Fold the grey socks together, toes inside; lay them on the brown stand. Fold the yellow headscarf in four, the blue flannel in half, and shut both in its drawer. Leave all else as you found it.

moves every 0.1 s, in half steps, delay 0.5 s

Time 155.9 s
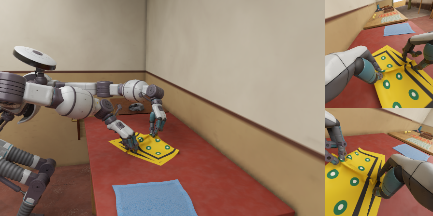C515 R464642555523595520571498430029t522523653i522590655m509554593e355554486 L493631585475595482438499578000t522451652i525430654m509444581e404591685

R505506496499496498500t498506501
R505508496500496500500t498509500
R504510495502498503500t498510499
R504510495504500505500t498511499
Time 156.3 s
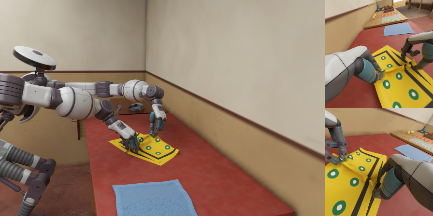C515 R466642555522595522574499433032t522519653i522588655m509554593e354555485 L493631585475595482438499578000t522451652i525430654m509444581e404591685

R502510496502500503500t498510499
R502510499502500503500t500504499i500498500
R498510501t501502500
R497510502t502506499i501493499m500500499
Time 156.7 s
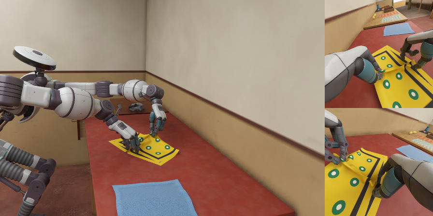C515 R466642555520595524576500435030t521521654i522588655m509554593e353556484 L493631585475595482438499578000t522451652i525430654m509444581e404591685

R494510505t502515497i502484497m500500496
R492510506502500503500t502515497i502483496
R492508506t502518495i503481494m500500496
R494504505t501514496i502487496m500500496
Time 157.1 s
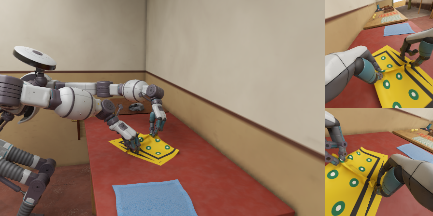C515 R467642554518595526576503435019t520530653i523586655m509554593e353556484 L493631585475595482438499578000t522451652i525430654m509444581e404591685

R495502504501500502500m500500496
R496502505502500503500t500509497i501492498m500500496
R496502505t501512497i502489497m500500496
R495502504501500502500t501512496m500500496
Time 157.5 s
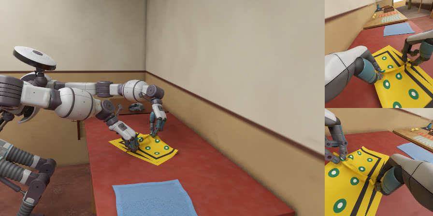C515 R465643555517595526576504435000t523544650i525571651m509554589e353556484 L493631585475595482438499578000t522451652i525430654m509444581e404591685

R495502504t501511497m500500496
Rt501509498i501490497m500501497
Rt501505499i501494498m500501498
Rt501503500i500496499
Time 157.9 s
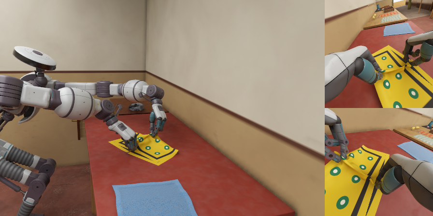C515 R464643556516595527576506435000t523548650i525567651m509554584e353556484 L493631585475595482438499578000t522451652i525430654m509444581e404591685

Rt501500500i500499500
Rt500498501i499501501
Rt500497501i499502501m500500501
Rm500500503
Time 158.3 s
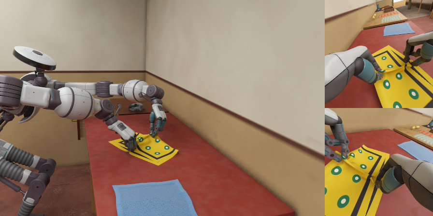C515 R464643556516595528576506435000t522549650i525568652m509555579e353556484 L493631585475595482438499578000t522451652i525430654m509444581e404591685

Rt500497501i499503501m500499504
Rm500499505
Rt500502500i500499500
Rt501507498i501494498m500500501
Rt501510497i501491497m500501497
Rt501510497m500500496
Ri501491497m500500496
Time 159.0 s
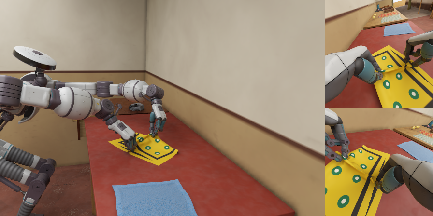C515 R464643557516595528576506435000t521547651i525568653m509555582e353556484 L493631585475595482438499578000t522451652i525430654m509444581e404591685

Rt501510497m500501497
hold
Rt501511497
R502496499
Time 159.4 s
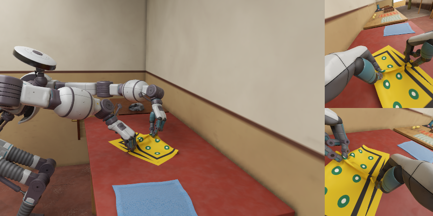C515 R464643557516595528576506435000t522548652i525567653m509555583e353556484 L493631585475595482438499578000t522451652i525430654m509444581e404591685

R502482499i502490497
R500468500499500498500t501510497i501491497
R498458501498498497500t501505499i501495499m500500499
R498452501495496494500t500504499i500497499
R498450501492494493500
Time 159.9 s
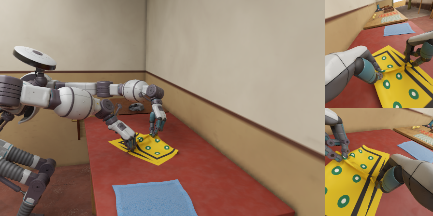C515 R464643557516595528576506435000t522548652i525567653m509556579e353556484 L493631585475595482438499578000t522451652i525430654m509444581e404591685

R500466500494496495500
R501486502
hold
Rm500500501
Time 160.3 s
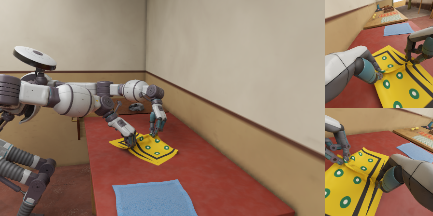C515 R464637556516595527576505435000t522548652i525567654m509556579e351555484 L494631585475595482438499578000t522451652i525430654m509444581e404591685

R500500500
hold
hold
hold
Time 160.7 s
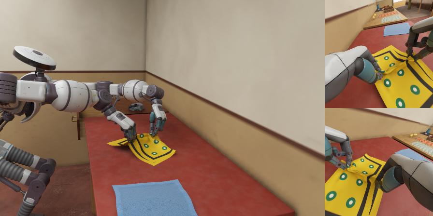C515 R464630556519595524578500437000t521548652i525567654m509556578e349554483 L493631585475595482438499578000t522451652i525430654m509444581e404591685

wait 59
R498468504496502495500 L498468504495496496500
R498436507493506490500e492462513 L496436508491492492500
R495408514490510487500t502505499i501496499e494444522 L492406516486490488500t500498499i500503499
R495400516489512488500e495438526 L489398518486490488500
R497398520489510488500t501505499e497440530 L490396523487488490500
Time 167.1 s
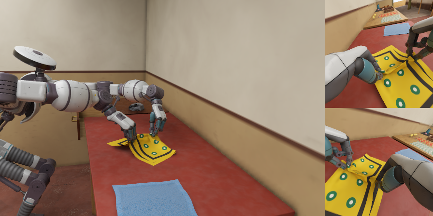C515 R464630557519595524578500437000t521548652i525567654m509556579e349553483 L493631585475595482438499578000t522451652i525430654m509444581e404591685

R498402524490506490500t501507498i501494498 L489402526488488491500i500502500
R497406532492500493500t501508497i501492497 L488404537492488493500t500497499i500504499m500500499e485450564
R496410541496494498500t501504499i500496499m500500499 L484410549495488496500t500498500i500502500e481444564
R494416549499490498500 L481416562497488500500
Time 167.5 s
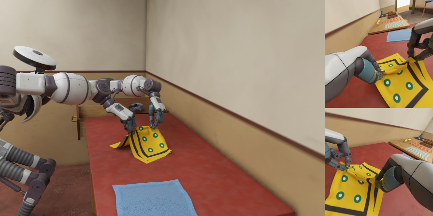C515 R463616558527595518575492434000t521548652i525567654m509556579e348547485 L493618587482595474434508575000t522451652i525430654m509444581e403587694

R493428558500488500500 L478428571500486500500t500497499i500503499
R493450568500484500500t501505499i501496499 L474448582500484500500t500496499
R493468578500482500500 L471470592500484500500t500495498i501505498e462470599
R491486582500480500500t501506498i501494498 L470486600500482500500t500494498i501506498e458474604
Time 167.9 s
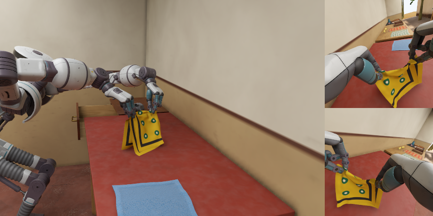C515 R463597563533594512572483433000t521548652i525567654m509556579e347536491 L491597593490594467429516568000t522451652i525430654m509444580e401577707

R492496583500480500500i500495498 L468494601500482500500t500492498i501508498m500500499e454480599
R492498583500480500500t501507498i500494498 L467498600501482502500t501491497i502509497e451486594
R492500583502480499500t501506498i501495498 L468502597501482502500t501490497i502510497e449488588
R494502575503482500500i501495499m500500501 L470502587501482502500e452490576
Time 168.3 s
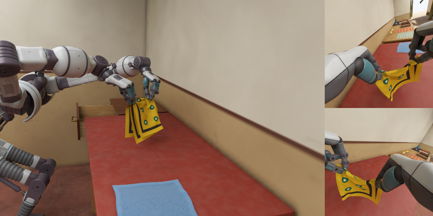C515 R461583576532594514578483440000t521548653i525567654m509556578e346527497 L486584608495594466422518560000t522451652i525430654m509444580e396567723

R495498564503486500500t501507498i501493498 L475498574500486500500t500494498i500506498e457490562
R496500535500492500500t501509497i501492497 L485500544501492502500t501492497i501508497e475494534
R500500513t501506498i500495498 Lt500496499i500504499
hold
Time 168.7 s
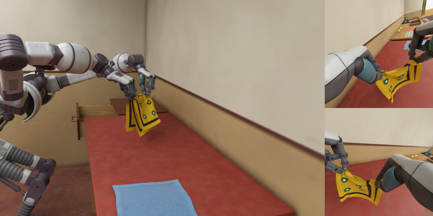C515 R460582593530594518586482452000t521548653i525567654m509556578e351521504 L479583629500594465414518549000t522451652i525431654m509444579e386563744

Lt500497499m500500501
Lt500496499
hold
L500498503m500500501
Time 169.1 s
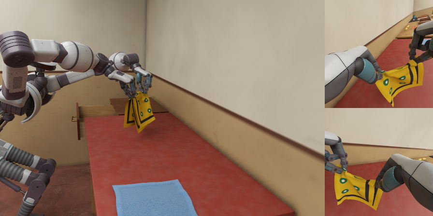C515 R458582605528594521589482459000t521548653i525567654m509556579e354518509 L475583642503594465410518541000t522451652i525431654m509444579e378562757

hold
hold
hold
hold
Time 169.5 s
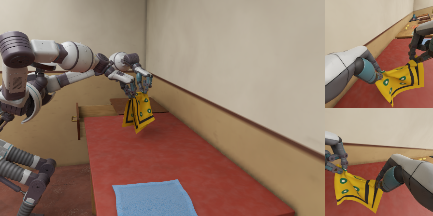C515 R459582604528594521589482459000t521548653i525567654m509556579e354518509 L475583641502594465411517541000t522451653i525431654m509444580e378561757

hold
hold
hold
hold
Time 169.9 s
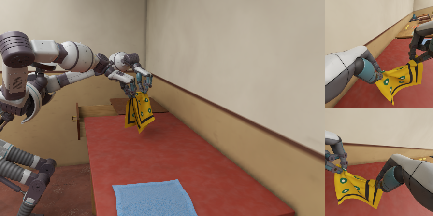C515 R459582604528594521589482459000t521548653i525567654m509556579e354518509 L475583641502594465411517541000t522451653i524431655m509444580e378561757

hold
hold
hold
hold
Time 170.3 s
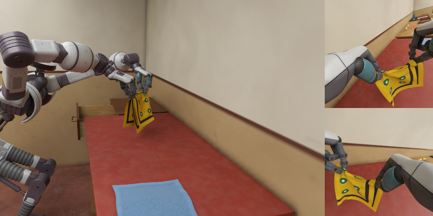C515 R459582604528594521589482459000t521548653i525567654m509556579e354518509 L475583641502594465411517541000t522451653i524431655m509444580e378561757

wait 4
B497501505
B491504514
B482507527
B474510540
L492494506 B466512552
B460514561
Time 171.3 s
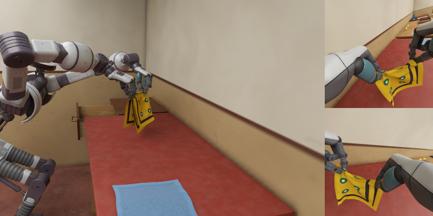C515 R459582604528594521589482459000t521548653i525567654m509556579e354518509 L475583641502594465410517541000t522451653i524431655m509444580e378561757

B455515568
B451516574
B448517579
B446517582
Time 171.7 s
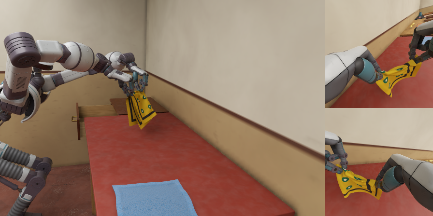C515 R453583623526594524593483467000t521548653i525567654m509556579e356519517 L466583661505594466407517533000t522451653i524431655m509444580e362561765

B446517582
B447517580
B450516575
B455515569
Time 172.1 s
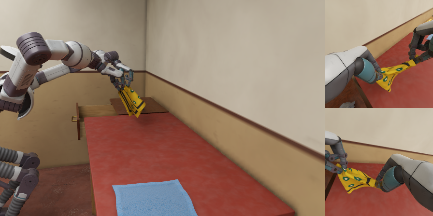C515 R431583663521594528597483486000t520548653i525567654m509556579e358518539 L436583703512594467402517514000t522451653i524431655m509444580e317561784

B460514561
B466512552
B473510541
B482507530
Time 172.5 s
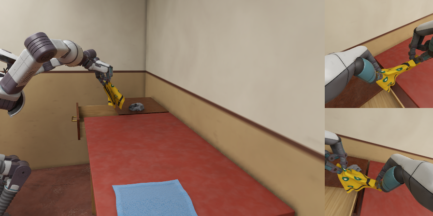C515 R396582702514594532598482509000t520548652i525567654m509556579e354518565 L391583743519594471402517491000t522451653i524431655m509444580e257562794

B490504517
hold
hold
hold
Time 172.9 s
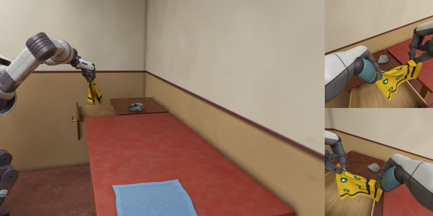C515 R365582725509594534595482525000t520548652i525567654m509556579e346518584 L354583765524594474405518475000t522451653i524431655m509444580e210562792

hold
hold
hold
hold
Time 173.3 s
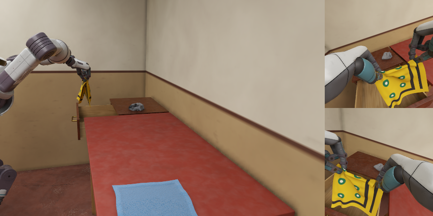C515 R357582730507594534594482529000t520548652i525567654m509556579e343518590 L345583769525594476406517471000t522451653i524431655m509444580e195562789

hold
hold
hold
hold
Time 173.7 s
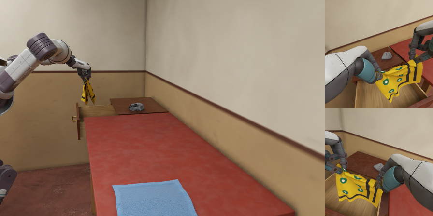C515 R358582730507594534594482529000t520548652i525567654m509556579e344519590 L345583769525594476406517471000t522451653i524431655m509444580e195561790

hold
hold
hold
hold
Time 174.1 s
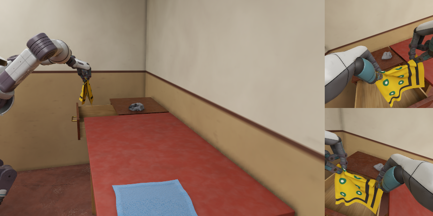C515 R358582730507594534594482529000t520548652i525567654m509556579e344518590 L345583769525594476406517471000t522451653i524431655m509444580e195561790

hold
hold
hold
hold
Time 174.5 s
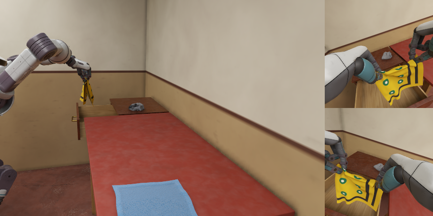C515 R358582730507594534594482529000t520548652i525567654m509556579e344518590 L345583769525594476406517471000t522451653i524431655m509444580e195561789

R502532503 L501532504
R504566509500498500500 L503566508500498500500
R508598514500496500500t502507498i501494498 L507600512500496500500t501495499e492538513
R508610514500496500500t502506499i501495499 L507610512
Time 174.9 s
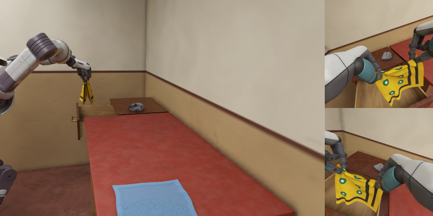C515 R358582730507594534594482529000t520548652i525567654m509556579e344518590 L345583769525594476406517471000t522451653i524431655m509444580e195561790

R500614507i501494498 L496614508500496500500e487544512
R485608504500496500500i501495498 L482608503e480544513
R464598495i501494498 L464596495499498498500e462536513
R448592484 L449592486
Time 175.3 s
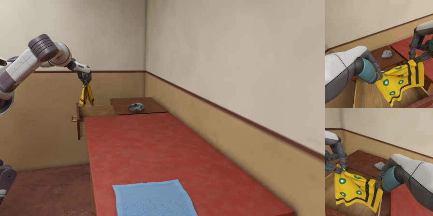C515 R358591731507594534594482530000t520548652i525567654m509556579e345520592 L345591770525594476406517470000t522451653i524431655m509444580e195565790

R442586479 L441584482
R448582481 L448582481
R486574495500500503500 L488572494500500503500e494532505
R533566510498500504500 L533564510e536522498
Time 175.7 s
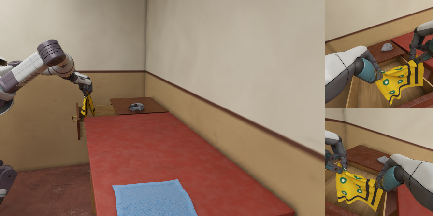C515 R357613733506594534593482533000t520549653i525567655m509556579e351526599 L344614771525594477407517468000t522451653i524430655m509444580e192573793

R566558521498500507500t502507498i501493498 L566556521498500504500t500495498i501506498e567518492
R576552525 L576552525498500504500
R576552525498500504500t502509497i501492497 L575552526499500506500t500494498i501507498m500500499
R574556525498500504500t502510497i501490497 L573560528499500506500t501492498i501508498
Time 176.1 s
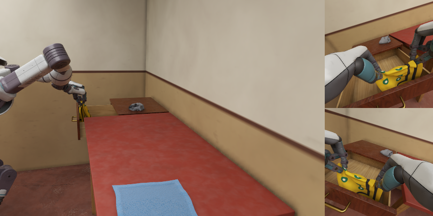C515 R346631729506594535593482533000t520549653i525567655m509556579e356531606 L333632768526594476407518467000t522451653i524431655m509444580e182582796

R574562525499500506500t502512496i502489496 L575564526499500506500t501491497i502509497
R574568525499500506500t502513495i502487495m500500499 L574570525498498507500t501489496i502510496e582538476
R574568525498500507500t503515495i503485495 L572570523498498507500t501488496i502512496m500500499e581538472
R571566524498500507500 L571568524499500506500t501488496e580544467
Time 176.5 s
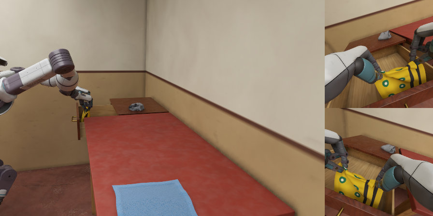C515 R359643734503594533593486533000t520548653i525567655m509556579e360538610 L346643772523594475406514468000t521451653i525431655m509444580e193587795

R565562524499500506500 L565566524498500504500e574546465
R559562518499500506500 L558562521498498504500
R549554516501500504500t502517494i501486494 L548556517501498504500
R542546513501500504500 L540548513501500504500
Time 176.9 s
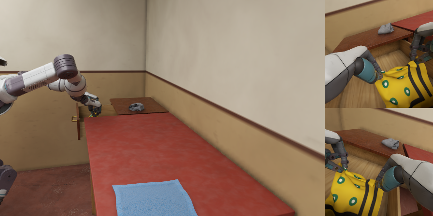C515 R374656739499595532594490533000t520549653i525566655m509556579e364546615 L360657777518595473406509467000t522451653i525431655m509444579e209595790

R536542511500502503500 L535544514500500503500
R534542512500502503500e509534518 L532546513500498503500
R532544513500500503500t502514496i502488496e513546510 L532546513501498504500
R533540510500500503500t502511497i502490497e510540507 L530542510500500503500i502511496
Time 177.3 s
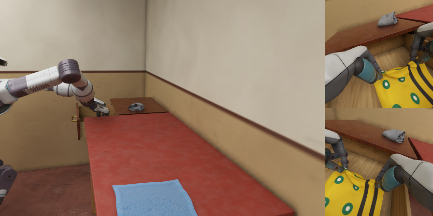C515 R386669743494595530594496533000t521548653i526565655m509556578e366553622 L373670782514595471406504467000t522451653i525431655m509444579e225604783

R521526504t502505498i501497498m500499503e506526508 L521526504500500503500t501495498i501505498m500500503
R507508502t501493500i499509500m500498509 L507512502t500508500i499493500m499500507
R501496502t501485500i498517500m500499508 L502494503t500516500i498485500m499501513
Rt500483500i497518500m500499510 L500496500502500499500t500518501i498484501m500502510
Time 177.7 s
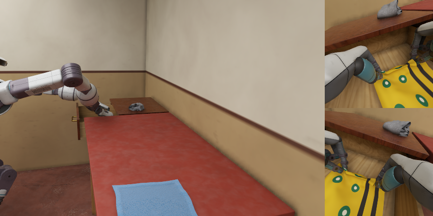C515 R394678746491595529594499533000t520548653i525566655m509556578e368560627 L380680785511595471406501467000t522451653i525431655m509445579e236612776

R503498500t500489500i498511500m499500507 L503498500t500511500i499490500m500500506
Ri499504500m500499504 Li499497500m500500502
Rm500501502 L503498500t500501500
R500498500 Lm500500501
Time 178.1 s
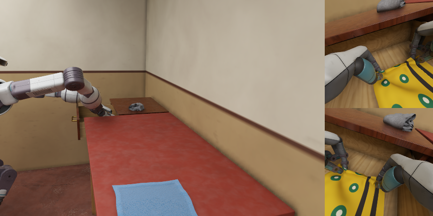C515 R397683747490595529594500533000t521546653i525570655m509554584e369565629 L384684786510595470406499467000t522454652i525429654m509445584e243616770

R503498500 L503498500
R503498500
hold
hold
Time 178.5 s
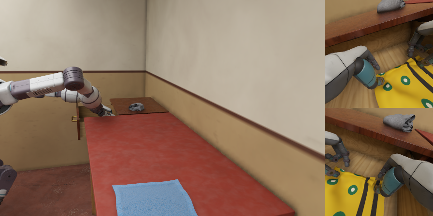C515 R398683747490595529594500533017t521532653i523585655m509554592e369565629 L384684786510595471406500467017t522468653i523416655m509446592e243615770

hold
hold
hold
L502500499
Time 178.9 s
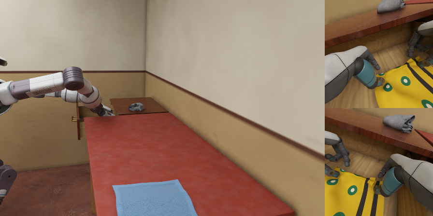C515 R398682747490595529594500533018t521531653i523585655m509555593e369565629 L384683786510595471406500467018t522469653i523415655m509446593e244615769

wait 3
R494480499 L494480499
R488458497 L486458495
R477440492 L477438492e465456534
R466436488 L466434488e457452540
R456430485 L458428487e445448544
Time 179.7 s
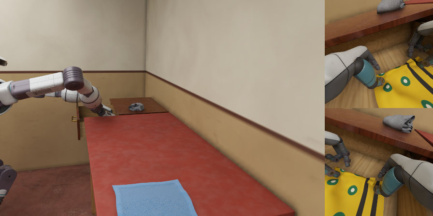C515 R398682747490595529594500533018t521531653i523585655m509555593e369565629 L384683786510595471406500467018t522469653i523415655m509446593e244615769

R448424484t500498500i500502500 L450424483t500502500i500498500e440446543
R448416484t500495500i499505500 L450414483t500505500i500495500e440442537
R454410485t500491500i499508500 L454408485t500508500i499492500e450442530
R466406488t500489500i499510500 L464406489t500510500i499490500e463446520
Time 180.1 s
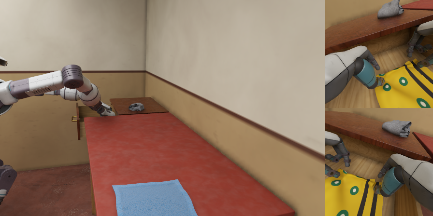C515 R396675746490595529594499533018t521531653i523585655m509555593e368561626 L382677785510595471406500467018t522469653i523415655m509446593e240611773

R474404492 L474404492t500508500i499492500e472450513
R478402494 L480402493e479450508
R481404494 L480404493e479448506
R484414495 L482414493
